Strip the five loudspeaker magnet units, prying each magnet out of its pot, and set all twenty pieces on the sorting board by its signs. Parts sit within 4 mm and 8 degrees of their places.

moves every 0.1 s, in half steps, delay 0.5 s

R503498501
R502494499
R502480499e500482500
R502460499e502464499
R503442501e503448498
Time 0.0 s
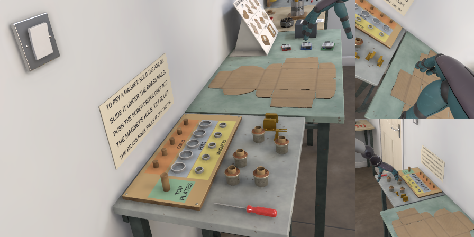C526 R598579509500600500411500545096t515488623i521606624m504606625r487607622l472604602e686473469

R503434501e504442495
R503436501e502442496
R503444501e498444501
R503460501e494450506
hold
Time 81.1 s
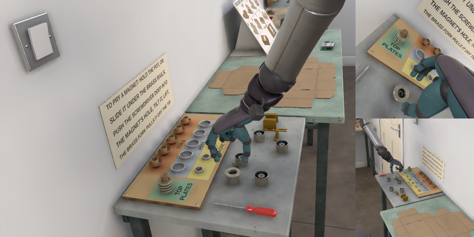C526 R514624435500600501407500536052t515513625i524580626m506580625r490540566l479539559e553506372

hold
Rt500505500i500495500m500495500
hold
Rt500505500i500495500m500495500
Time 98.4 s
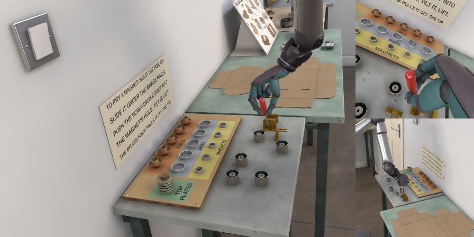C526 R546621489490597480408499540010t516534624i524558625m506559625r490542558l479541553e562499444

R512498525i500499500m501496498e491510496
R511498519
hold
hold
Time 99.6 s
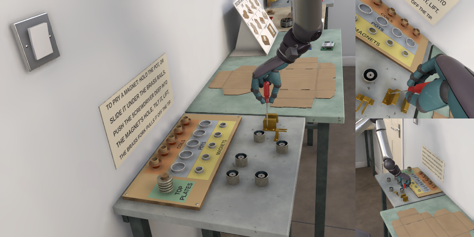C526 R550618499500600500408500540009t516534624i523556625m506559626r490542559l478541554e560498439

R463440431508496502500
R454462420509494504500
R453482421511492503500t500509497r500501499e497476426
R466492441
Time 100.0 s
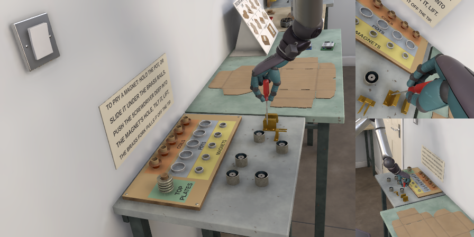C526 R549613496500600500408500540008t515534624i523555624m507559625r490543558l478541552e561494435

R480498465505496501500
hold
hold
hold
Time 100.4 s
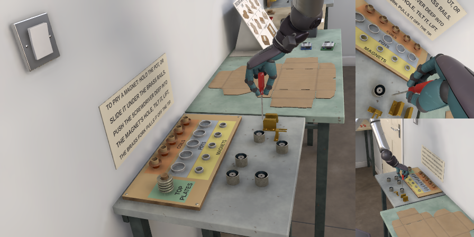C526 R542606485498600505407497537007t515535624i523555624m506559625r490543556l478542551e563485423

hold
R505504509493500504500
R507510517487500505500
R512520532475500509500
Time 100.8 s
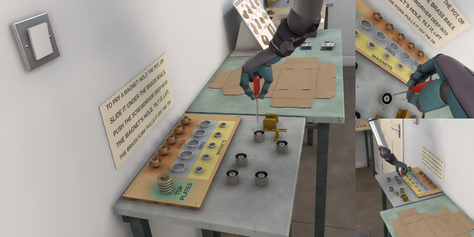C526 R539606481498600507407495536007t515535624i523555624m506559625r490543556l478542551e563485419

R513528543469500511500
R516534548466500513500
R516534544466500513500
R515528535472500511500
R512522525479500507500
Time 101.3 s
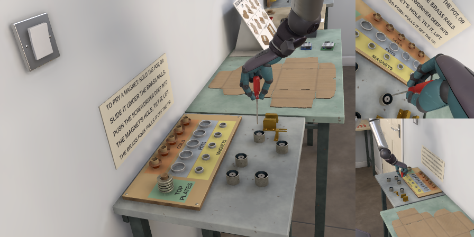C526 R540606481496600505407495536007t515535624i523555624m506559625r490543556l478542551e563485421

R508512514487500505500
R504506507
hold
hold
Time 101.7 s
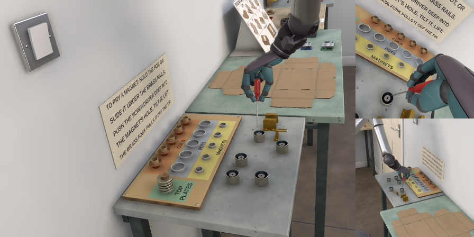C526 R541612488490598485407496537007t515535624i523555624m506559625r490543556l478542551e563493439

hold
R495500496500500493500
R489500493499498487500
R480502489499496478500
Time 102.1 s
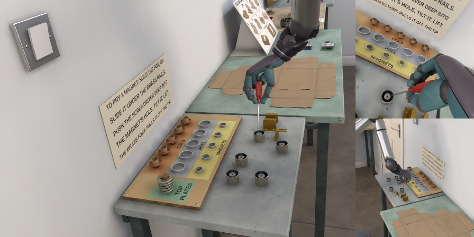C526 R542614490487597477407496537007t515535624i523555624m506559625r490543556l478542551e564496444

R477502488499496473500
R480502489499496473500
R483500491500498479500
R492500493499498487500
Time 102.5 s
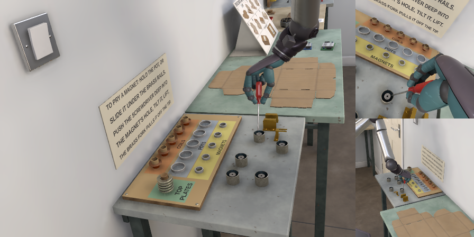C526 R542614490489597477407499537007t515535624i523555624m506559625r490543556l478542551e563496443

hold
R502502499
R502506499
R502506503i500498499m500492496
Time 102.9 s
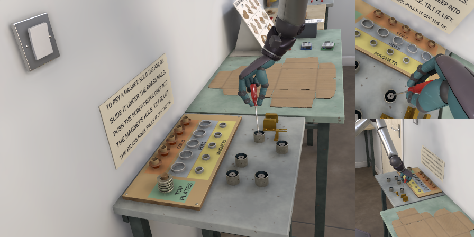C526 R539615488504597476407512535007t515535624i523555624m506559625r490543556l478542551e560496437

R500504504
R500502509
R500500507
R502498503503500501500
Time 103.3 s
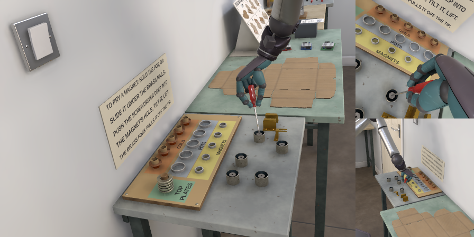C526 R538615488507597476407515534007t515535624i523555624m506559625r490543556l478542551e559497436

R503498498508500502500
R504496486518500503500
R504496475528500505500e498478455
R505494465536500507500e493474439
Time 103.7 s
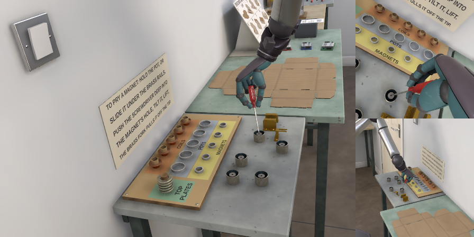C526 R538616489507597476407515534007t515534624i523555624m507559625r490543556l478542551e559498436

R508496458541500507500t501510497
R509498456542500506500
R510502457542500506500
R510502469532500503500
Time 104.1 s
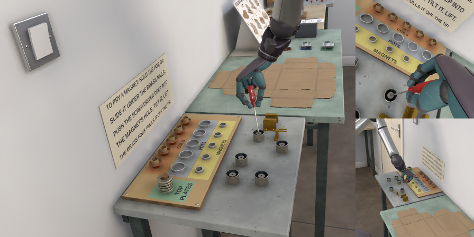C526 R538616488505598483407511535007t515534624i523555624m507559625r490543556l478542551e559496434

Rt500512496i499497499m499491496
hold
hold
hold
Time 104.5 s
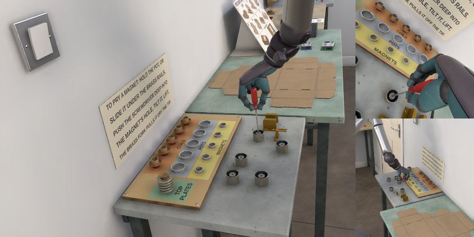C526 R539616482501600506407499536007t516534624i523555624m507559625r490543556l478542551e557493422

Rt500509498i500498500m499492497
R501500502498500501500
R499504505495500499500
R497506511491500496500
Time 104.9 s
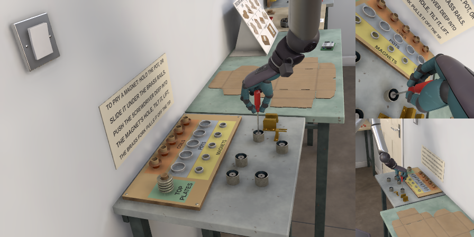C526 R539616480501599514407496536007t516535624i523555624m507558625r490543556l478542551e555494417

R498510513488500495500t500510496
R497510511t500505498i500499499m500496498
Rt500499500i500501500m500500501
R501508502t500498500i500503500m500503500
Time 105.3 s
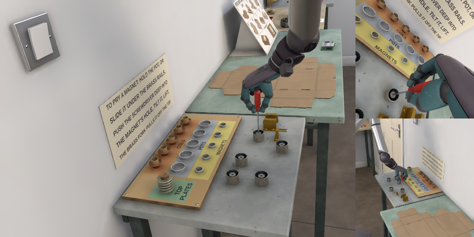C526 R539616481501599513407496536007t516534624i523555625m506558625r490543556l478542551e555494418

Rt500496500i500505500m500505500
Rt499490500i500512500m500511499r500499502l500500501
Rt499483500i500518501m500517500r500498506l501498505
Rt499487500m500513500r500499504l500499503
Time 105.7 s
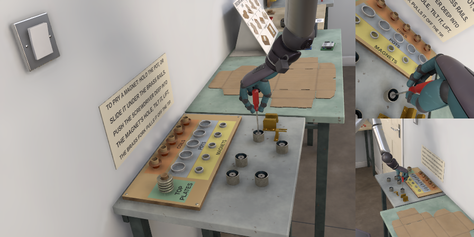C526 R539617482503600508407500536008t516534624i523555624m506558625r490543556l478542551e556494421

Rt500493500r500497504l501498505
Ri500503500r500498504l501499504
Rr500499505
hold
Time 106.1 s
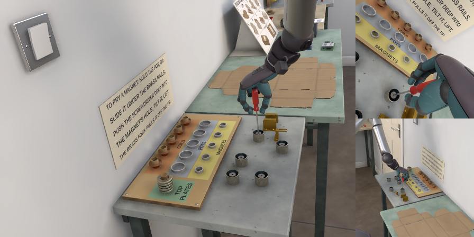C526 R539618482503600508407500536029t515524624i523567625m506569625r490542558l478541553e556494422

Rl500500501
hold
hold
R503500501498494501500t500504500i500499500m500499500
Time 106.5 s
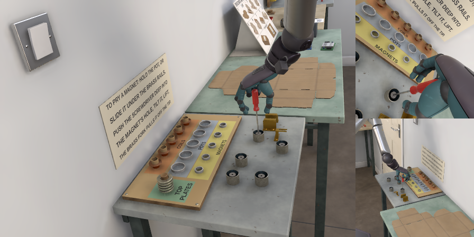C526 R539617482503600508407500536044t515517624i523576625m506576625r490540564l479539558e556494422

R504500502497488502500t500508499i500496499m500497499r500500498l500500498
R504500502495478503500t500502500i500499500m500499500r500500501l501500500
R505502504494470506500t500498500i500501500r500500501
R505502504492464507500
R505504504492460509500l500500501
R505502504490458510500
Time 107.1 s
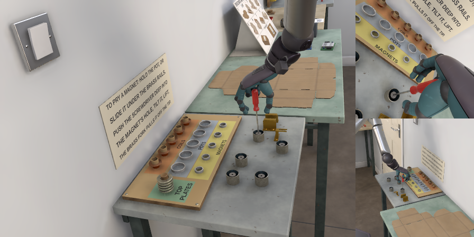C526 R539618482503600507406500535042t515519624i523575625m506576625r490540566l478539559e556494423

R506502503490456510500
R506502503489456509500
R506504503489456509500
R506502503489456509500
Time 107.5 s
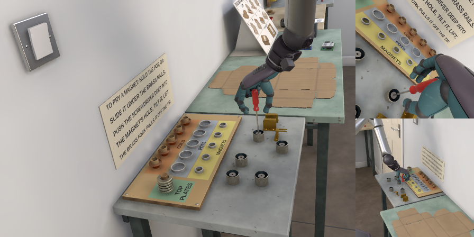C526 R539618483499600504402498519041t515519624i523575625m506575625r490540566l479539559e557496430

R506504503490456510500t500504500i500496500m500496500
R506504503492460509500
R505508501492464507500i500496500m500496500
R504514500494474506500t500500501i500499500m500500501
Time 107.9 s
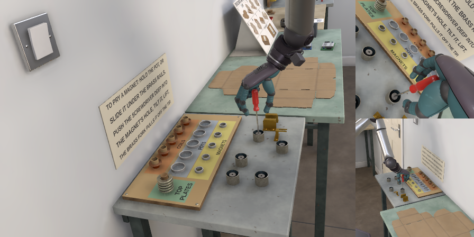C526 R539618483494600498400494496042t515518624i523575625m506575625r490540566l479539560e558500438

R503520498t500505500i500498500m500498500r500500499l500500499
R502518496t500502500l500499500
Rt500508499i500496500m500495499l500500499
R503508498t499500500i500501500m500499500l500500501
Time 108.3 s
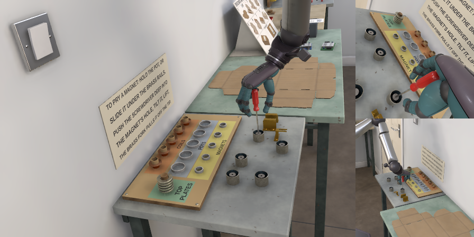C526 R540619483490599491405488473035t515522624i523572625m506572625r490540566l479539560e559505445

Rt500506499i500498500m500497499l500500499
Rt500502500i500496500m500496500r500500501l501500500
Ri500496500
Rt500502501i500496500m500497501
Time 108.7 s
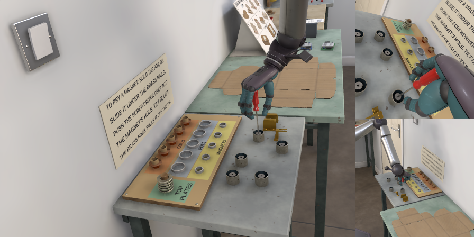C526 R540621483489599488408485465031t515524624i523570625m506570625r490540566l479539559e559507448

Ri500496500m500496500
Rt500503500i500496500m500496500
Rt500505500i500496500m500495500
Ri500496500m500496500
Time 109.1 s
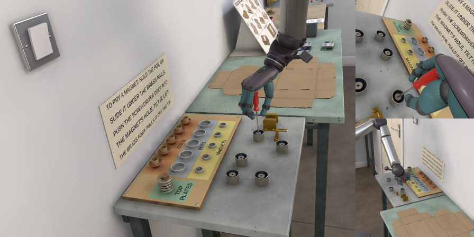C526 R540621483489599488408485464021t515529624i523566625m506565625r490540566l479539559e559508448

Rt500504500i500496500m500495500
Rt500504500i500495500m500495500
Rt500504500i500495500m500495500
Rt500504500i500495500m500495500
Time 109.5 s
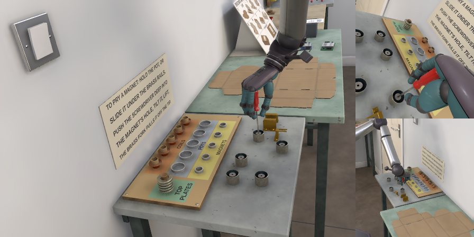C526 R540621483489599488408485465015t515531624i523562625m506561625r490540566l479539559e559508448

Rt499505500i500498500m500496500
Rt499505500i500501500
Rt500504499i499496499m500498499r500500499
Rt502512495i498492497m500495497r500500497l500501498
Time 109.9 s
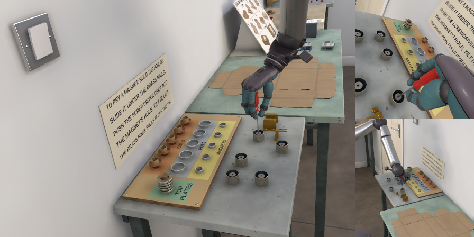C526 R540621483489599488408485465004t515536624i523557625m506555625r490540566l479539559e559508448

Rt503520490i498487495m499491494l500500497
Rt502521490i498488495m499491495r500500497
Rt502521490i497488495r500500497l501500498
Ri497490496r500500497l501501498
R501508497502500499500r500500497l501501498e493508495
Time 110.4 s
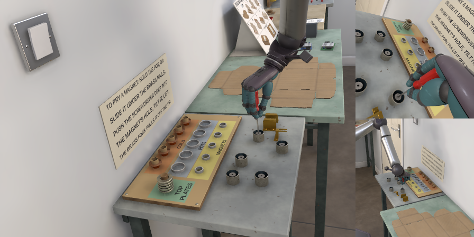C526 R540621483489599488408485465000t515541625i524555626m506551625r490540566l479539559e559508448

R504514495507502500500r500500497l500500498e490506490
R507522492514504501500
R511528491514518501500r500501497l500500498
R509534492509530500500
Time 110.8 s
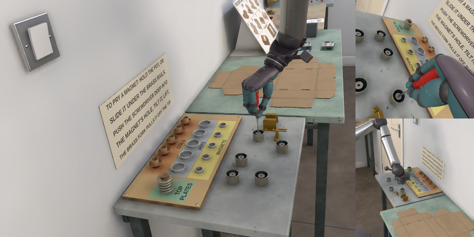C526 R540621483489599488408485465000t516543623i523552624m506548623r490540562l479540555e559508448

R509534495503542498500
R507534496501548497500m499493496r499501499l500501499
R505534497500550496500
R503534498500548496500
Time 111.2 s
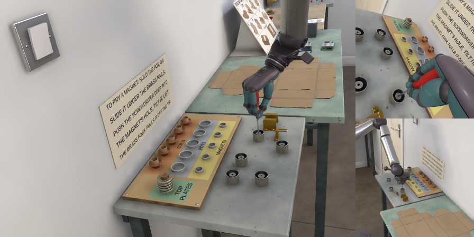C526 R540622483488599493407486466000t516543623i524551624m506547623r490540559l479540553e558507446

R502534503490534494500r500501499l500501499
R503532510480520493500
R504532511478508494500
hold
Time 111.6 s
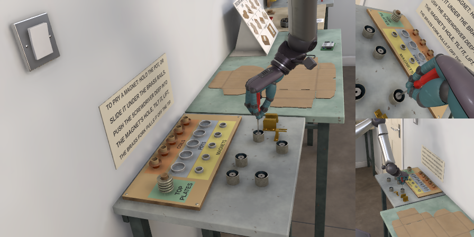C526 R541622482485599497402485488000t516544623i524551624m504546622r490541557l479541552e559503444

R504534495504502495500
R504534484521502497500
R505534476533502497500
R506534478536502498500
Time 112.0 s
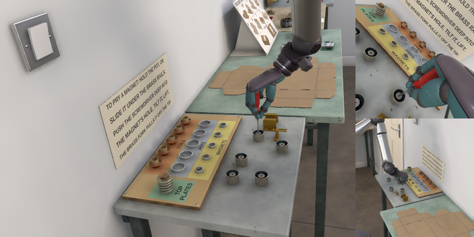C526 R541622483486599491401486504000t516544623i524551624m504545622r490542556l478542551e560502445

R506536483529502498500
hold
R505536504495500496500
R503536514481500495500
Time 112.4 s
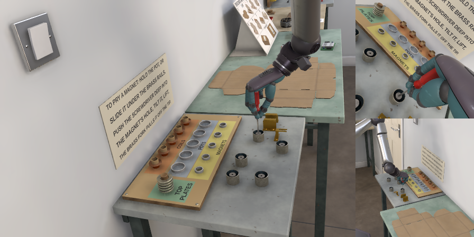C526 R541622482486599498401486503000t516544623i524551624m504545622r490542556l478542551e560501442

R503536514479500496500
hold
hold
hold
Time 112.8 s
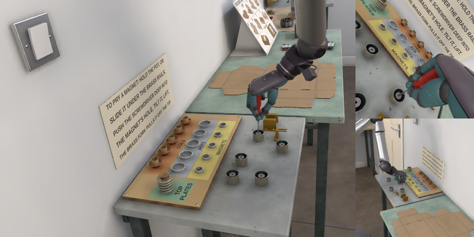C526 R541622480485599508401485502000t516544623i524551624m504545622r490542556l478542551e558500439

hold
R501516502
R499494503
R500464504500502496500
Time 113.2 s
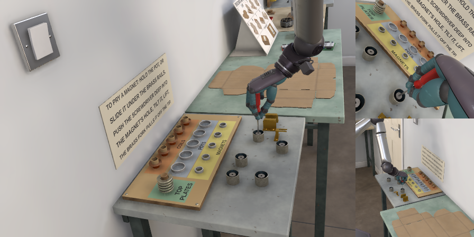C526 R541622482485599499401485503000t516544623i524551624m504545622r490542556l478542551e560501442

R510436510501506497500e520450470
R545434530500520500500r500501500
R584452551501534502500
R613478569501544502500
R619496575501546502500
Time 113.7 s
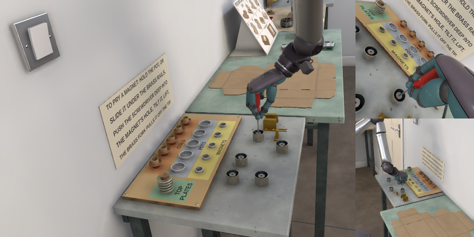C526 R541622482487599499401487503000t516544623i524552625m504545622r490542556l478542551e561499442

R597522562501538502500
R571544544500528500500m501495497
R537556525500516500500e494554545
R519560512e484556532
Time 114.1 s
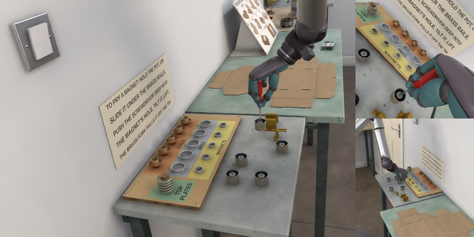C526 R548613487487599501402487514000t516545623i524552625m504545622r490543556l478542551e566493442

R507558508
hold
hold
hold
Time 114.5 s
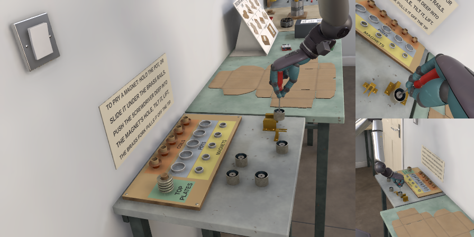C526 R562614497485599503407485534000t517546622i525553625m505545622r490543556l478542551e569496450

hold
hold
R494538497
R495524496
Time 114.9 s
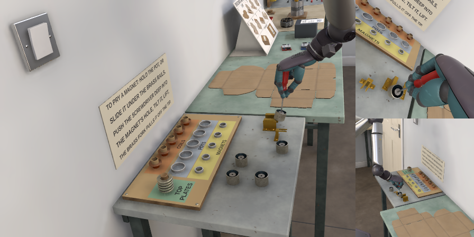C526 R564616498482598504409482536000t517546622i525553625m506546622r490543556l478542551e569498453

R498502504500500500500
hold
hold
hold
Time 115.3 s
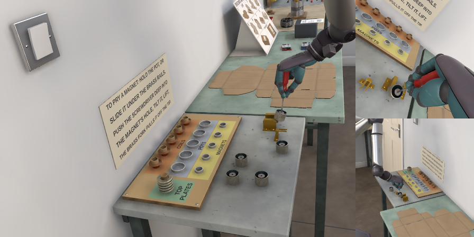C526 R565616498481598503409481536000t517546622i525552625m506546622r490543556l478542551e569498453

hold
hold
R499502498
R503500498
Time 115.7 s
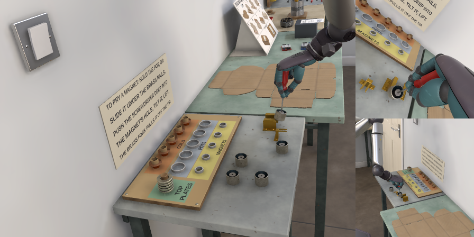C526 R564615499481598502409481536000t517546622i525552625m506546622r490543556l478542551e570498453

R514498492
R524500489
R524508489
R518516492
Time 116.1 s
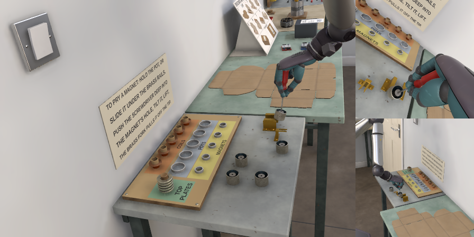C526 R564615499481598503409481537000t517546622i525552625m506546622r490543556l478542551e570497453

R510526497
R503528498
R502520499
hold
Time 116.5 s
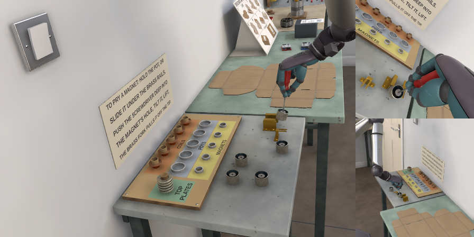C526 R567615498481598503409482536000t517546622i525552625m506546622r490543556l478542551e571497454

hold
hold
hold
hold
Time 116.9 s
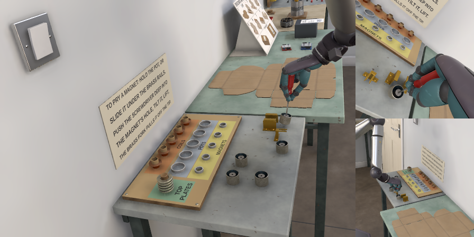C526 R568620497482598503409482536000t517546622i525552625m506546622r490543556l478542551e570501456

R501500497
hold
hold
R495500499501500495500
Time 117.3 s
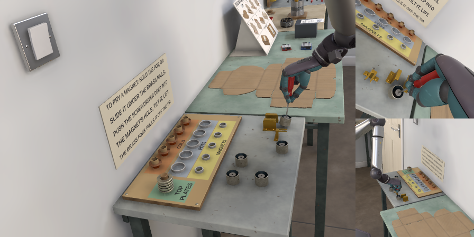C526 R568620497482598503409482536000t517546622i525552625m506546622r490543556l478542551e570501456

R488500500504500486500e475496468
R480502502506500478500e466490453
R478504501507500475500
R485510502505502481500
